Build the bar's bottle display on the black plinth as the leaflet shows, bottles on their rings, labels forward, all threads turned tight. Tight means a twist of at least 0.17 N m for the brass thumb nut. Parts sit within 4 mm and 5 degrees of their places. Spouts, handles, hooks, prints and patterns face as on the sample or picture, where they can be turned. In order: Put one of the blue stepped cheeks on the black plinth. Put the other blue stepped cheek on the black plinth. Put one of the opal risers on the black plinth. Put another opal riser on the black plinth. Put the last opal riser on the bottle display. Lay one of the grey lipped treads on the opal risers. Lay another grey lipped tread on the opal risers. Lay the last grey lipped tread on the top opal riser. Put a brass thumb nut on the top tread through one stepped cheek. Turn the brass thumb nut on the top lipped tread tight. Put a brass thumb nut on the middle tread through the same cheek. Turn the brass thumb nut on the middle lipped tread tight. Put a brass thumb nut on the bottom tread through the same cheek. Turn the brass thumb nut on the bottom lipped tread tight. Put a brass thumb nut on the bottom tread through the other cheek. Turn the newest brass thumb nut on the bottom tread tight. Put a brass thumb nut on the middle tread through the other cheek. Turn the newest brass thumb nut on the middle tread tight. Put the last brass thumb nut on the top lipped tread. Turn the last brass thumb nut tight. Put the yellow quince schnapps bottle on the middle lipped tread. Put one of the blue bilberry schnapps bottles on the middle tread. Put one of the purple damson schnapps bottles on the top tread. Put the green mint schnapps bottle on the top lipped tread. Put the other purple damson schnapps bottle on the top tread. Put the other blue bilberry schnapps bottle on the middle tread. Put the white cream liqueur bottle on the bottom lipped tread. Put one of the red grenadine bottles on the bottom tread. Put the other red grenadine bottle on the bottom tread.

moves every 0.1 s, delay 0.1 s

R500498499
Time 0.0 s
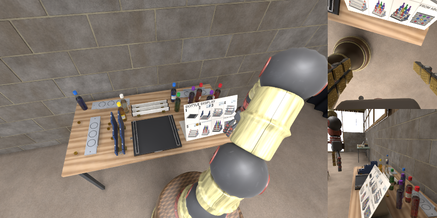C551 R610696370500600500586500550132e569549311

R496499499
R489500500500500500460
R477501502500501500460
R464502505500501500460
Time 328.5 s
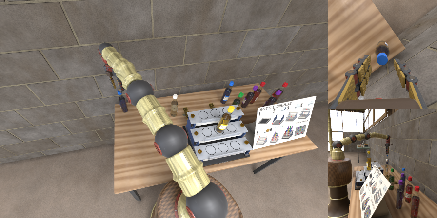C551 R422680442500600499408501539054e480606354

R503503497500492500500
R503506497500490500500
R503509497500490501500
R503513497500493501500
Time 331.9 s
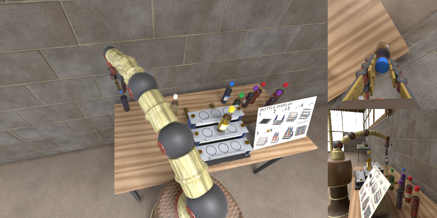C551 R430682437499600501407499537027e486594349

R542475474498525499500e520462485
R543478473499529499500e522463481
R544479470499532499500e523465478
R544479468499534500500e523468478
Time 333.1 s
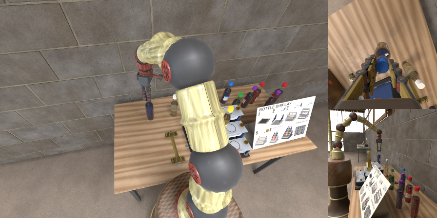C551 R481661403500600500528500596027e517547316

R537485473499539500500e517487477
R537485473500539500500e517488476
R537485474500538500500e516489475
R537485474499538499500e514490475
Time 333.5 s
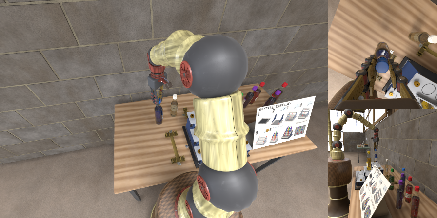C551 R496656392500600500576500565027e525540303

R537485474499539500500e514491475
R538486474499539499500e513492474
R539486475500538499500e512493473
R541486475500538499500e511494474
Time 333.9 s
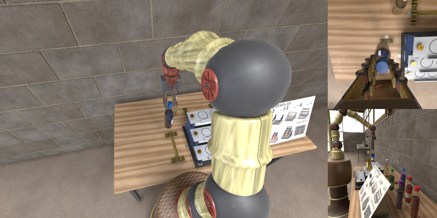C551 R512651381500600500599500514027e532536291

R542486476500538500500e510495474
R543487476500537500500e508496476
R545488478500537499500e506497478
R547488480499536499500e504498482
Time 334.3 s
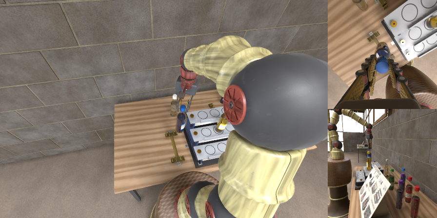C551 R530647371499600500592501460027e536533278

R550489483499535499500e503499486
R554490488500534499500e503499491
R556492495500532499500e503499501
R556495503500530499500e506500514
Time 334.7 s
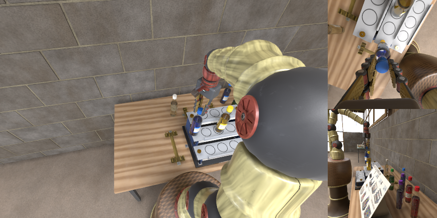C551 R551644365499600500560500420027e538532271

R549501511500524499500e509502523
R538507516500517499500e511503527
R523510513500510499500e509504523
R511509508500505499500e506503515
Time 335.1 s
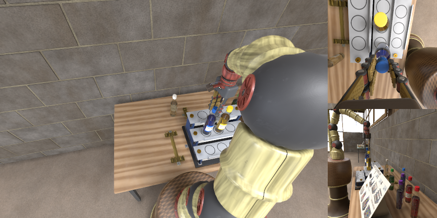C551 R569647370499600499531499405027e541533278

R503505502e503502509
Re502501506
R500497499
hold
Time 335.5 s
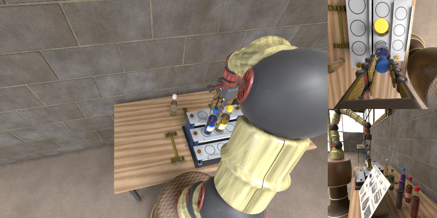C551 R571650371500600499529499404027e542534282

hold
hold
hold
R498497500
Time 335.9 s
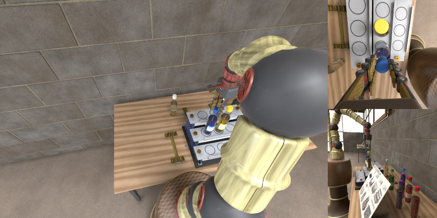C551 R571650371500600499529499404027e542534282

R497497500
hold
hold
hold
R499500499501499500500
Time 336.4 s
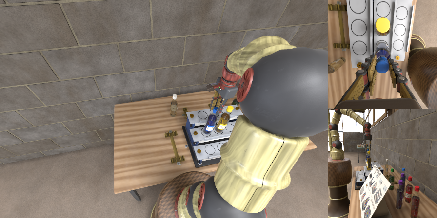C551 R570650372500600499529499404027e542534282

R499503500
R499504500500499500500
R499504499500499500500
R500503499
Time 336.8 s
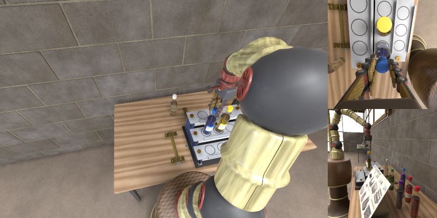C551 R570652372500600500530500405027e542534283

R500501498
R500499498
hold
hold
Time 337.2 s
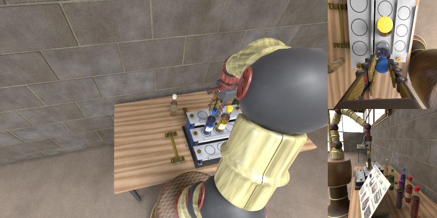C551 R570654372500600500530500405027e543535284

R499501498500500500520
hold
hold
hold
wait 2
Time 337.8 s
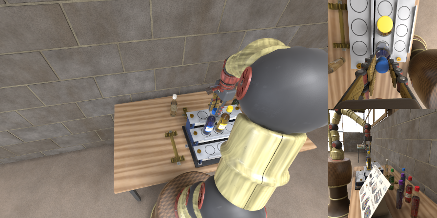C551 R570654372500600500530500405033e543535284

hold
hold
R500494498
R500487499
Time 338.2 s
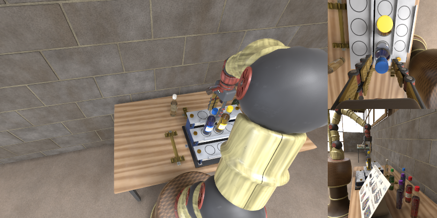C551 R570654372500600500530500405047e543535284

R500478499
R499469499
R499469498
R500476498
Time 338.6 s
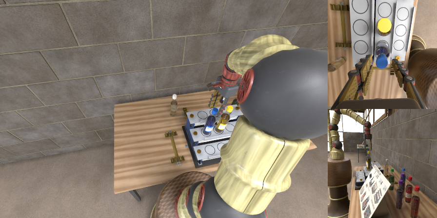C551 R570646372500600500530500405047e542533281

R500487498
hold
hold
hold
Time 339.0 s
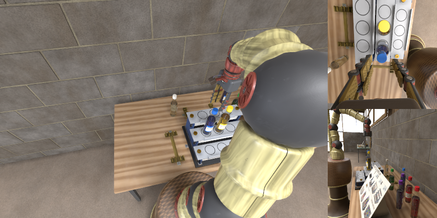C551 R570640372500600500530500405047e541533279

hold
hold
hold
R500498498
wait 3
B500499500
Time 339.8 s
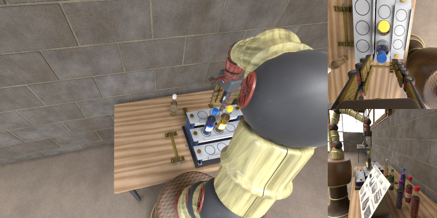C551 R570640372500600500530500405047e541533279

B498494500
B496488500
B494481500
B493475500
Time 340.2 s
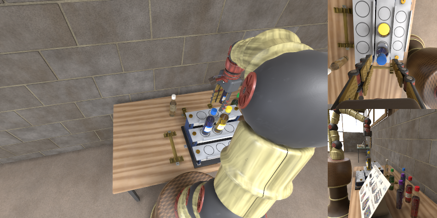C551 R571640372500600500530500405047e541533278

B491469500
B489464500
B487459500
B486455500
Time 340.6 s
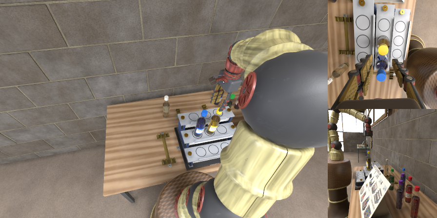C551 R571640372500600500530500405047e539533278

B485451500
B485448500
B484446500
B484446500
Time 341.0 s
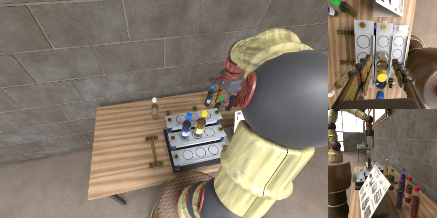C551 R570640372500600500530500405047e538533278

B483446500
B484446500
B484447500
B485449500
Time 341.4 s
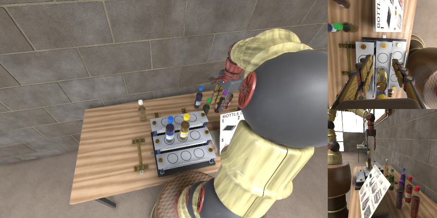C551 R570640372500600500530500405047e541533279

B485452500
B486455500
B488460500
B490465500
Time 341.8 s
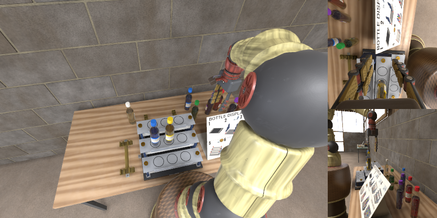C551 R570640372500600500530500405047e538533278

B491471500
B493476500
B495482500
B497489500
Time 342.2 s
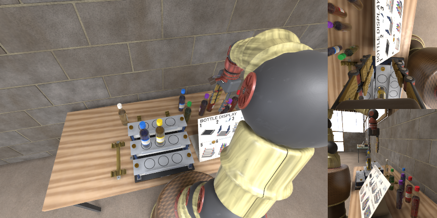C551 R570640372500600500530500405047e539533278

hold
hold
hold
hold
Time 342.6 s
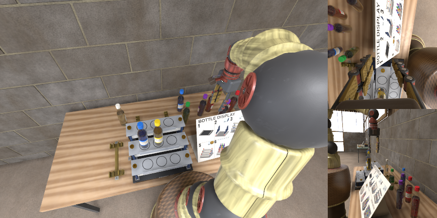C551 R570640372500600500531500405047e541533278

hold
R502502504
R501506511500499500507
R502514523500497500500
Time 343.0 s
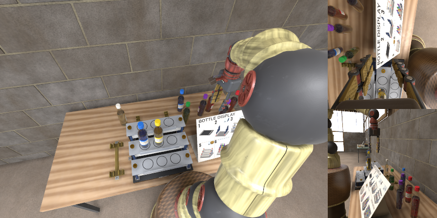C551 R570641374500600500531500405047e541533280

R503520534500495500500
R505527544500493500500
R506530549501491500500
R506532551501490500500
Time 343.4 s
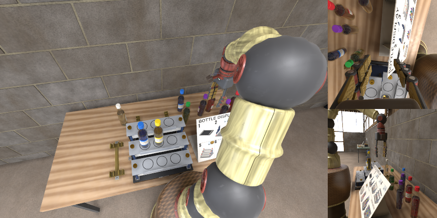C551 R572651390500600499538499408054e546537295

R506531551501490500500
R505532551501489500500
R505531551501489500500
R505530550502490499500
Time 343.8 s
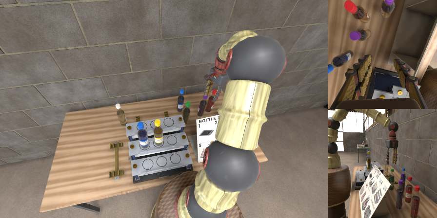C551 R574665411499600498552499415054e551547318

R505528547502492499500
R504524539502494500500
R503518531502495500500
R502511520
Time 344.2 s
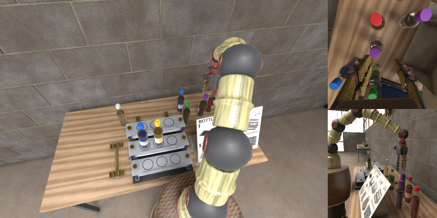C551 R576678430500600498561499421054e554561336

R501505511
R500501504501499500500
hold
R500498499
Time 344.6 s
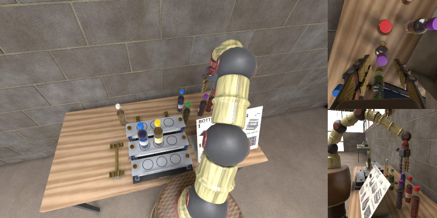C551 R577680435500600499563500422054e555566342

hold
R500499499
R499504498
R498509498501501499500
R498515498
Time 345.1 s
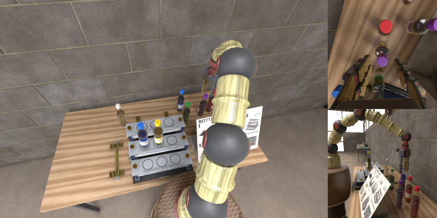C551 R576682435500600500563500422054e555566342

R499517499
R500515498
R500510499
R500504498
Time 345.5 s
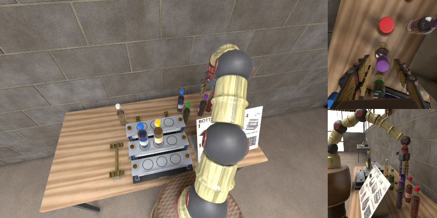C551 R576689435500600500562500422054e555569344

hold
hold
R499497499500500500462
hold
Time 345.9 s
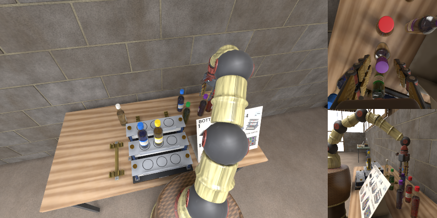C551 R576690435500600500562500422054e555569344

hold
hold
hold
hold
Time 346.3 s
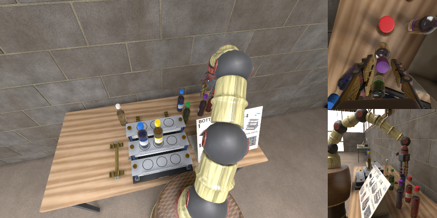C551 R576690435500600500562500422036e555569344

hold
hold
hold
hold
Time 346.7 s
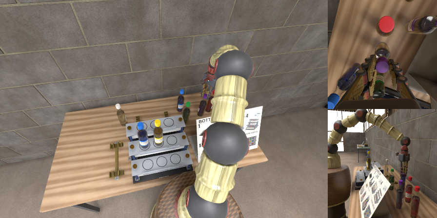C551 R576690435500600500562500422027e555569344

hold
hold
R500492499
R500483498
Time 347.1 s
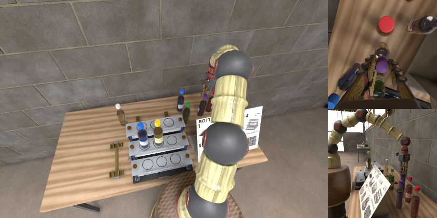C551 R576690435500600500562500422027e555569344

R500467498
R499454495501499500500
R497442490501497500500
R495437485500496500500
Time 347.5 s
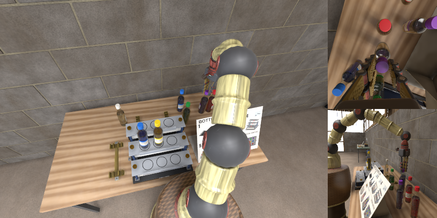C551 R576677433500600500563500422027e554564340

R493438480500494500500
R490445475500492500500
R487450470500489500500
R483454465500486500500
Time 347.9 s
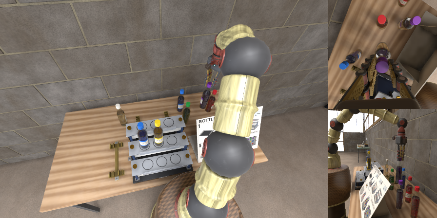C551 R573653425500600500571500429027e551552328

R477460461500482500500
R472465460500479500500
R465472460499475500500
R460476462499472500500
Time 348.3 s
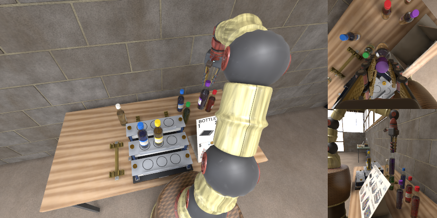C551 R561637408501600501590500456027e544539307

R456482466499470500500
R454485470500469500500
R451489474500468500500
R450491477499467501500
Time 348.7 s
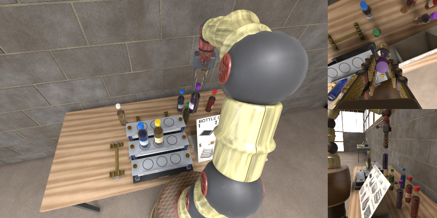C551 R545632397501600501600499493027e540535296

R448494480499466501500
R447496483500466501500
R446497485500467500500
R446497485499467500500
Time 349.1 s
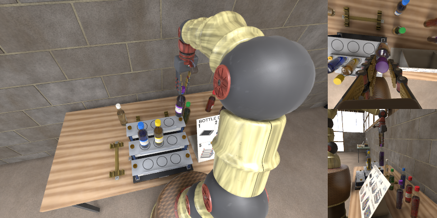C551 R523630389501600501591499541027e535533288

R445498486499468501500
R445498486500469501500
R444498485500470501500
R444499484500471501500
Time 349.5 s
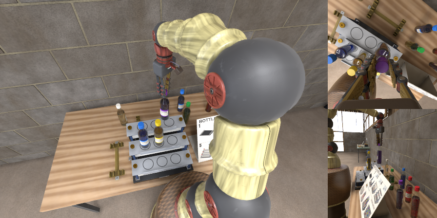C551 R500630383501600500564499577027e532533286

R445501483500474501500
R448503482500477501500
R457504482499482501500
R467505484499488501500
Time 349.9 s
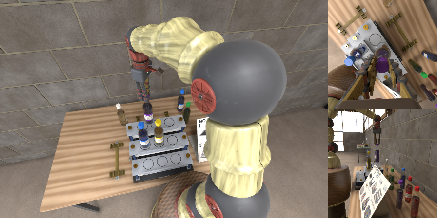C551 R478632376501600501532499595027e527534286

R480506489500493500500
R491506494500496500500
R498502497
hold
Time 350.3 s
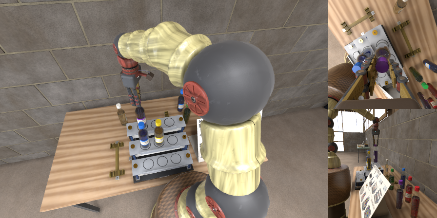C551 R470635372501600500523500597027e525534287

R501497500
hold
hold
hold
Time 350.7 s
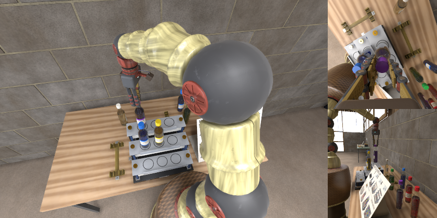C551 R470635372501600500523500597027e524534287

R503497500
R504497501
hold
hold
hold
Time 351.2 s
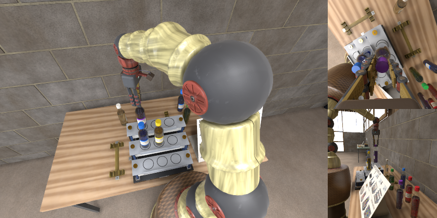C551 R470635372501600500523500597027e525534287

R501500499
R500503500
R500505500
R500505500
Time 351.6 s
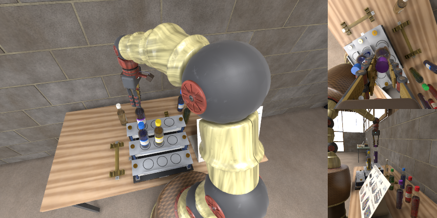C551 R470637373501600500523500597027e524535288

R501504499
R502502499
hold
hold
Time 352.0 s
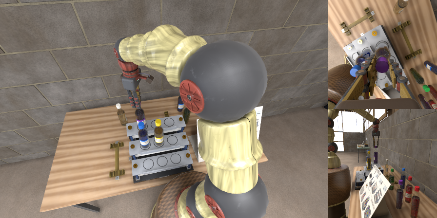C551 R470639373500600500523500597027e524535289

hold
R501502499500500500520
hold
hold
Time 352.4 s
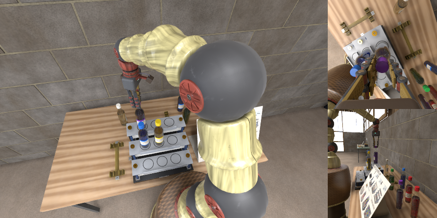C551 R469639373500600500523500597027e523535289

hold
hold
hold
hold
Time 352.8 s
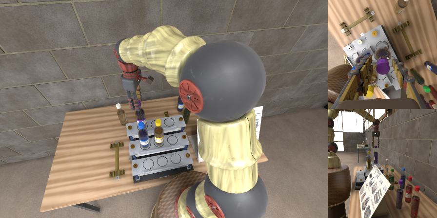C551 R470640372500600500523500597047e524535289

hold
R502495500
R502490500
R502480500
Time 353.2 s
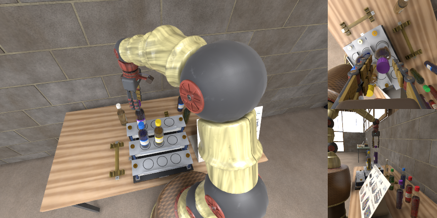C551 R470639372500600500523500597047e524535289

R503469501
R508467503500499500500
R516474507500498500500
R526487514499497500507
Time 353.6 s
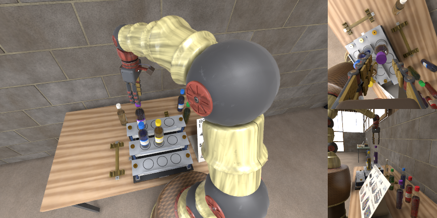C551 R472627374500600500522500597047e526534286

R536499521500496500500
R544512525500494500500
R548521526500492500500
R548527526500491500500
